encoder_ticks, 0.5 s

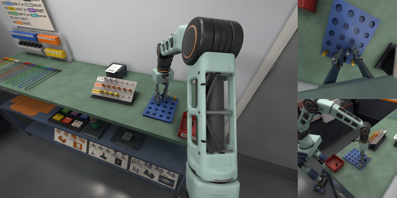R joints 12 37 11 83 -7 61 -8, 589 -37 41, 0 1 -100, -16 99 1, 28. Torso joints 298. Base. Camera 3 123 562, 74 -11 -66, -15 -99 0
2179,2464,2176,2996,1966,2743,1959,28,298,0,0,2048

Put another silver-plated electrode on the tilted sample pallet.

2179,2464,2176,2996,1966,2743,1961,0,298,0,0,2048
